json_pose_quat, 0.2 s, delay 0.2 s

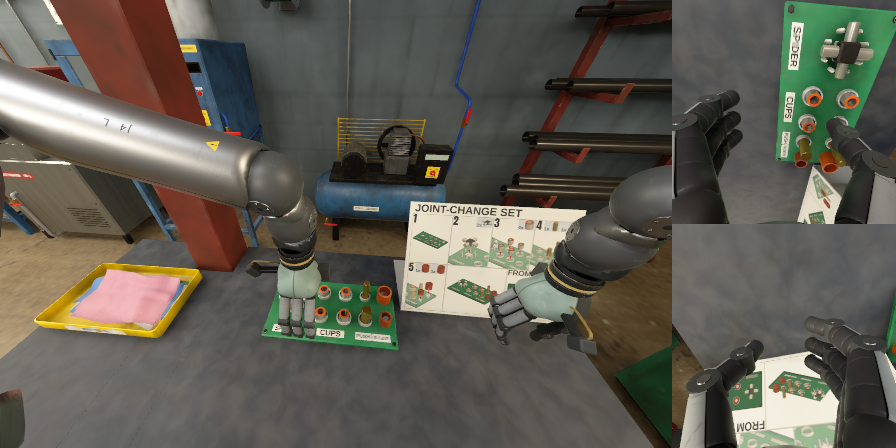R 395 -326 131, 0 0 -100, 13 99 0, 42, tips 0 -30 145, 23 29 147, 0 29 146, -23 29 147. L 404 97 134, 1 -1 -100, 100 -1 1, 89, tips 0 54 145, 23 -52 147, 0 -53 147, -23 -53 147. Base. Head 6 37. Camera 140 7 561, 79 8 -61, 10 -100 0
{"right": {"position": [0.395, -0.326, 0.131], "rotation": [0.001, -0.067, -0.998, 0.000], "gripper": 0.042, "thumb": [0.000, -0.030, 0.145], "index": [0.023, 0.029, 0.147], "middle": [0.000, 0.029, 0.146], "ring": [-0.023, 0.029, 0.147]}, "left": {"position": [0.404, 0.097, 0.134], "rotation": [0.006, 0.709, 0.705, -0.002], "gripper": 0.089, "thumb": [0.000, 0.054, 0.145], "index": [0.023, -0.052, 0.147], "middle": [0.000, -0.053, 0.147], "ring": [-0.023, -0.053, 0.147]}, "base": [0.000, 0.000, 0.000], "head": [0.098, 0.650]}

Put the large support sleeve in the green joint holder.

{"right": {"position": [0.394, -0.326, 0.132], "gripper": 0.043, "thumb": [0.000, -0.031, 0.145]}, "left": {"position": [0.382, 0.179, 0.133], "rotation": [0.003, 0.709, 0.705, -0.002], "gripper": 0.090, "index": [0.023, -0.053, 0.147]}}
